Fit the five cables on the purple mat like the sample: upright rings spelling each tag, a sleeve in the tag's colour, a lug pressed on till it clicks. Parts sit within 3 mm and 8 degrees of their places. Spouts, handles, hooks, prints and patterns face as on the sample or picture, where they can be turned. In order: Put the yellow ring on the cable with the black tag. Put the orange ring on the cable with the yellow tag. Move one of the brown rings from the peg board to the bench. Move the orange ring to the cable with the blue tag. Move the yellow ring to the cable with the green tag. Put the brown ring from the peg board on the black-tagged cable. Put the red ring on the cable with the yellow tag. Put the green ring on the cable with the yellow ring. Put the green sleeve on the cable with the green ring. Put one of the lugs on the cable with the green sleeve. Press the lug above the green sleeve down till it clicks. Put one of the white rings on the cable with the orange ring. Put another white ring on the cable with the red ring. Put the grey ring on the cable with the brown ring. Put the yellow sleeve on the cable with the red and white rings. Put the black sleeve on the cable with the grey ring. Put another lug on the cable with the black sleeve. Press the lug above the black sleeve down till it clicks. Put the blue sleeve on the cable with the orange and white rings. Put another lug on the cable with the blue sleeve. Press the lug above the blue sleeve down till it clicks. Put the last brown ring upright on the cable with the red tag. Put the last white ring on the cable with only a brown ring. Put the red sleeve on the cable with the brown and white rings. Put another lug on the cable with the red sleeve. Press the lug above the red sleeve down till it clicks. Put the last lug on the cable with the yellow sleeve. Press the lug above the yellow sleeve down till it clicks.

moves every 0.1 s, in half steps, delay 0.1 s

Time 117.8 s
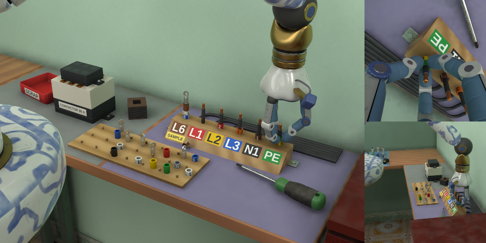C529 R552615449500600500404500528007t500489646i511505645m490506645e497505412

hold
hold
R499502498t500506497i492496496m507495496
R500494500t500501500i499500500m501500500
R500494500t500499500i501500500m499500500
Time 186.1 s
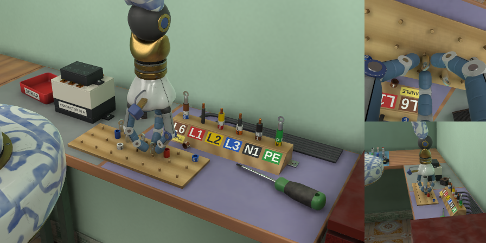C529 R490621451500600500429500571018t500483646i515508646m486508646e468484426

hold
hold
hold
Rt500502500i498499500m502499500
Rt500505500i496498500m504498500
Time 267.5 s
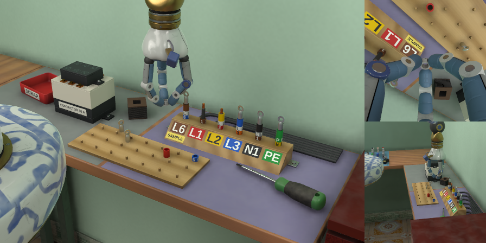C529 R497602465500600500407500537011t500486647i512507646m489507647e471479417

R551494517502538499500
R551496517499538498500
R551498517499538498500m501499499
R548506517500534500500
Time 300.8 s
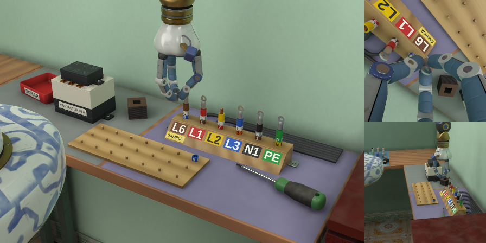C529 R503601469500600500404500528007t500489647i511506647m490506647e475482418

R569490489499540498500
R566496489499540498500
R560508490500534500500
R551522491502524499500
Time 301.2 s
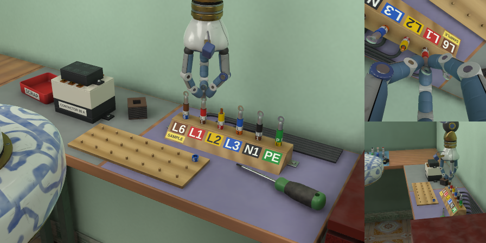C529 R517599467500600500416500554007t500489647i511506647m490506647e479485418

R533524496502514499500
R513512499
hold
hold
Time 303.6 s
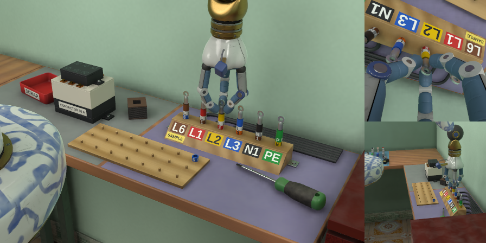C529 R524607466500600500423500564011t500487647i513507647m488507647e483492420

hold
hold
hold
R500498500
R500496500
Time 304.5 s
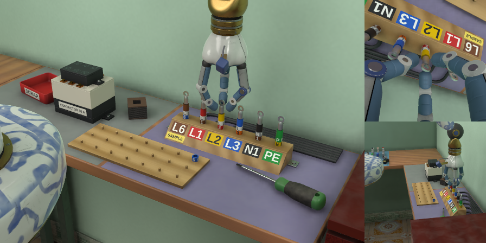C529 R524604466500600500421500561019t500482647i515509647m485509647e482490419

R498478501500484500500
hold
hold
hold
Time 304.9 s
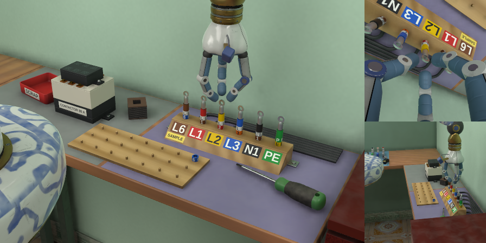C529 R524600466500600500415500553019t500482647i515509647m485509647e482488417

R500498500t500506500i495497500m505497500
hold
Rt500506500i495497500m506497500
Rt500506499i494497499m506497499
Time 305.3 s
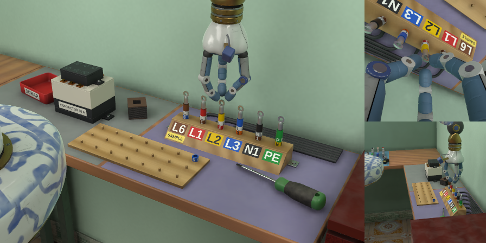C529 R524599466500600500415500553010t500487647i512507647m488507647e482488417

Rt500505499i494497499m506497499
Rt500505500i495497500m505497500
Rt500504501i495497500m504497500
Rt500502499i496498498m504498498
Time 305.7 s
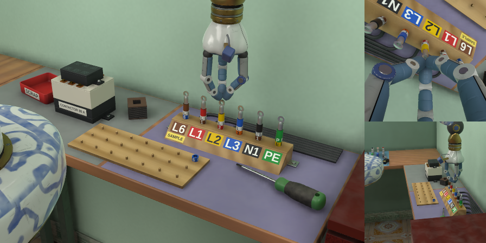C529 R524599466500600500415500553001t500492647i507504648m493504648e482488417

R500502500t500505497i493496496m507496496
R500506500t500506497i493495496m508495496
R500510500
R500516500
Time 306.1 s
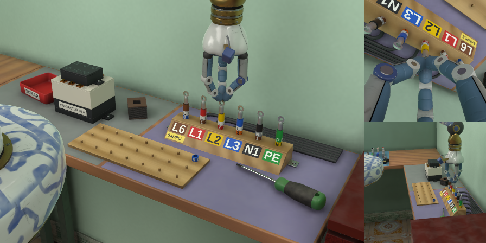C529 R524600466500600500415500553000t500493647i507504647m494504648e482488417

R500518500
R500522500t500506497i491495495m508495495
R499528498498502501500
R499530498m508495495
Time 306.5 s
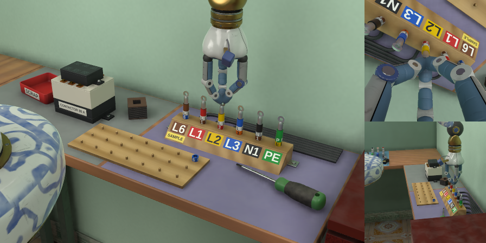C529 R524602466500600501415500553000t500495646i505503647m496503647e483489418

R499532498498500501500
R497532499
R496522500
R492506503t500503499m511496494
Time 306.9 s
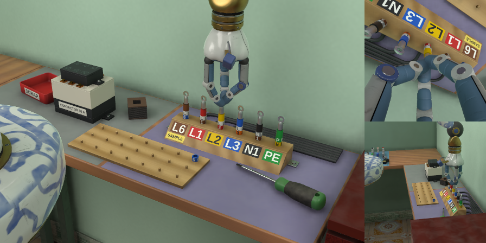C529 R525603466501600500416501554000t500498644i507502648m494502647e483490418

R494496502t500504499i487494493m512495493
R496488500t500506498i486494492m513495493
R497486502t500505498i489497495m510498496
R498490501t500504498i490497495m511497495
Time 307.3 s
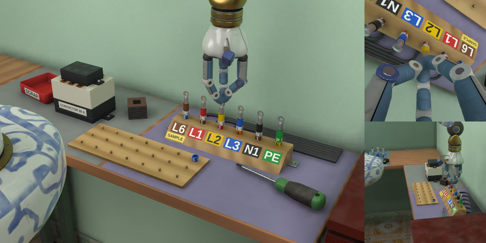C529 R524601466500600500415500553000t500496646i506502647m493501647e482489418

Rt500504498i490496494
hold
Rt500506497i487494492m514494492
Rt500507496i485493491m515493491
Rt500508496i484492491m517493490
Rt500509495i483492490m518492489
Rt500506496i486494491m514494491
R500502500t500499498i494498494m507498494
R500510500t500489500i504504498m497504498
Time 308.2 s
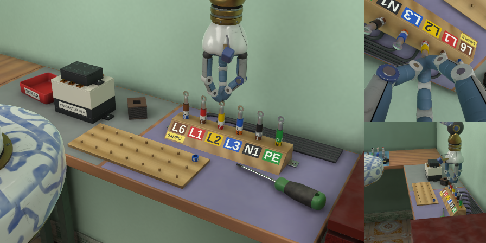C529 R524600466500600500415500553000t500496646i507504648m492503649e482488417

R500520500t500485501i508507499m492507499
R500528500i508506500
R500528500t500494501i506504501
R500522500
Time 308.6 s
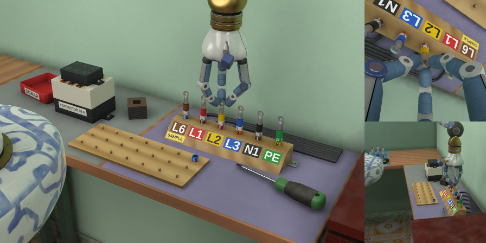C529 R524604466500600500415500553016t500483646i513509646m487508647e483490418

R500512500i501500500
Ri500499500
Rm501500500
Rt500501500i499499500m501499499
Rt500504500i496498500m505497499
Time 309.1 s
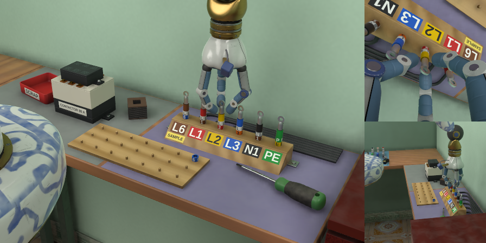C529 R524607466500600500415500553021t500482646i516509647m484510647e484492419

Ri495497500
Rt500504500i495497500
Rt500504500i495497499m504498500
Rt500504500i495497499m504498500
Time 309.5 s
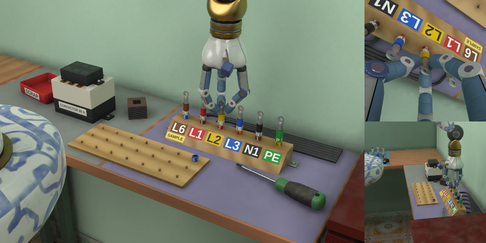C529 R524607466500600500415500553011t500486646i511507647m489507646e484492419

Rt500504500i495497500m504498500
Rt500501499i499499499m501499499
Ri499499498
hold
R500498500i498499499
R500496500t500501500
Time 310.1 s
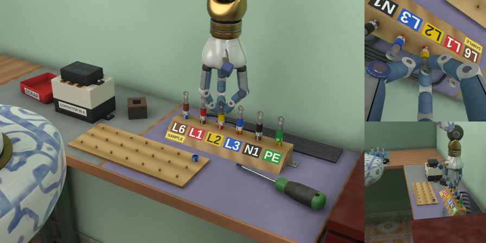C529 R524607466500600500415500553008t500487646i510506646m490506646e484492419

R500494500
R500494500
hold
hold
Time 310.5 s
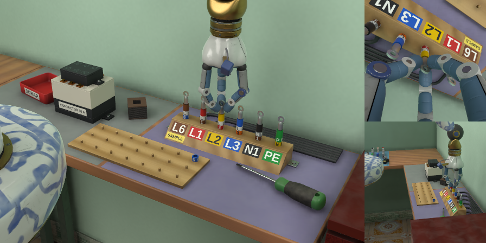C529 R524606466500600500415500553008t500487647i510506647m490506646e484491419

R500498500i499499499
R500496500
R500494500t500499500i501500500m499500500
R500490500i501501500m499501500
R500474500t500498500i502502500m498502500
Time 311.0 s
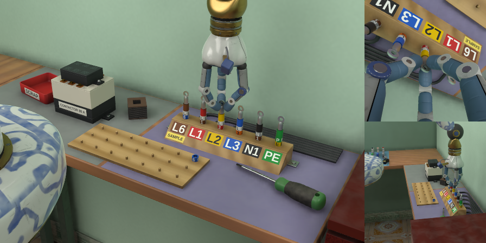C529 R524605466500600500415500553007t500487647i509505646m490506646e483491419

R499456498500502500500t500498499i503502500m497502500
R498446489500508500500t500496499i506503500m495503500
R494448480500518500500t500490500i510505500m491505501
R490458462500526500500t500486500i513507500m487507500
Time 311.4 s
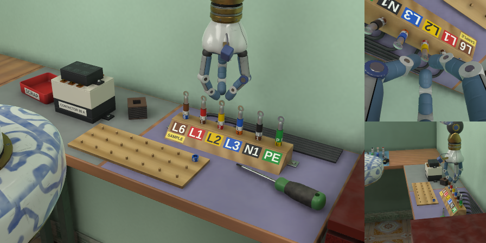C529 R524598465500600500417500555014t500484646i512507646m487508646e481487416

R486470448500532500500t500483500i515509500m484509500
R482482438498536501500t500482500i516510500m483510500
R481490436498536501500t500482500i517510500m482510500
R482498435498536501500t500482500i517510500m483510500
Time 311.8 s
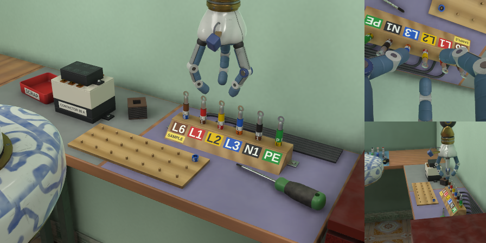C529 R521591456501600500431500572050t500466646i528516646m472517646e476478411

R482502435501534502500t500484500i516509500m485509500
R485506443500528500500
R485506455498520501500
R491504475m498501500
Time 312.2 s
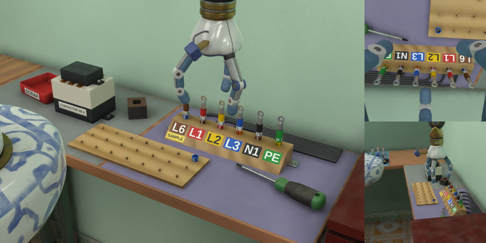C529 R518591443501600501450500586091t500446647i546527647m454527646e472473405

hold
hold
R500500500500500500500
hold
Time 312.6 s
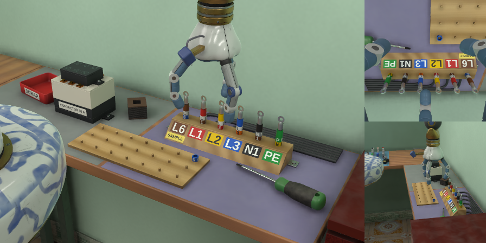C529 R517592439500600500453500588095t500444647i548528647m452528646e472472404

hold
hold
hold
hold
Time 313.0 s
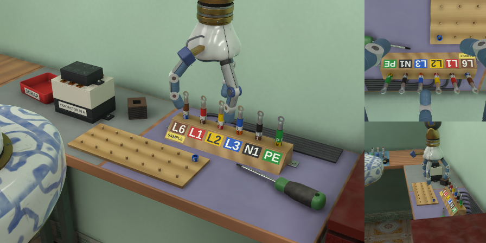C529 R517592439500600500453500588095t500444647i548528647m452528646e472472404

hold
hold
hold
hold
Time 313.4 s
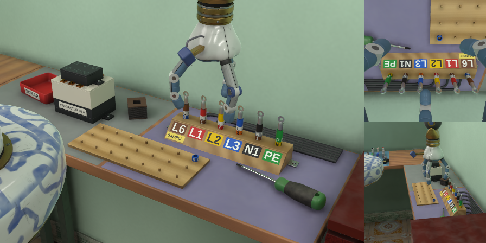C529 R517592439500600500453500588095t500444647i548528647m452528646e472472404

done
